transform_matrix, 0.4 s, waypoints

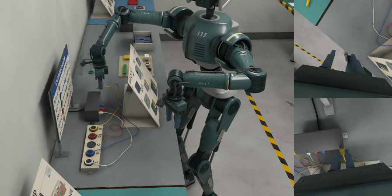R 538 -238 956, 0 0 -100, -41 -91 0, 14. L 460 314 1045, 1 0 -100, -1 -100 0, 48. Base. Camera 1178 1249 1951, -44 -70 -56, -85 53 0
right matrix: 0.912 -0.410 0.004 0.538 -0.410 -0.912 0.002 -0.238 0.003 -0.004 -1.000 0.956; gripper: 0.014
left matrix: 1.000 -0.012 0.008 0.460 -0.012 -1.000 0.003 0.314 0.008 -0.003 -1.000 1.045; gripper: 0.048
base: 0.000 0.000 0.000

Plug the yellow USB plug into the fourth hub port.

right matrix: 0.863 -0.505 0.010 0.534 -0.505 -0.863 0.005 -0.175 0.006 -0.010 -1.000 0.922; gripper: 0.000
left matrix: 1.000 -0.014 0.007 0.460 -0.014 -1.000 0.003 0.314 0.007 -0.003 -1.000 1.045
